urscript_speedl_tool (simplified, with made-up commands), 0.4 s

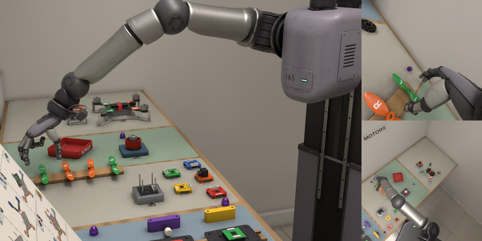R -350 458 1115, 0 100 0, -93 0 -37, 64, tips 12 1 104, 20 78 105, 5 77 105, -9 34 56. Base. Camera 523, 0 31 95, 100 1 0

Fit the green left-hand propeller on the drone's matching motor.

speedl(in_tool([0.001, 0.004, 0.043, 0.00, 0.00, 0.00]), a=5)
rq_move(123)
set_thumb([0.001, 0.032, -0.001])
set_index([0.000, -0.025, 0.000])
set_middle([0.000, -0.029, 0.000])
set_ring([0.000, 0.000, 0.000])
set_base([0.000, 0.000, 0.000])
